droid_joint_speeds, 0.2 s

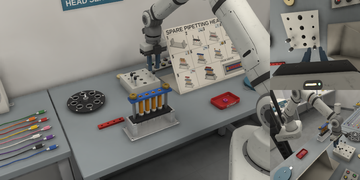R joints 43 42 83 0 55 3, 517 -422 119, 0 0 -100, -72 -70 0, 27. Torso joints 484. Base. Camera 234 622 665, 29 -80 -52, -95 -31 -6

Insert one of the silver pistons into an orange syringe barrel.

[0.00, 0.10, 0.06, 0.00, -0.17, 0.00, 0.75, 0.000, 0.000, 0.000, 0.00]
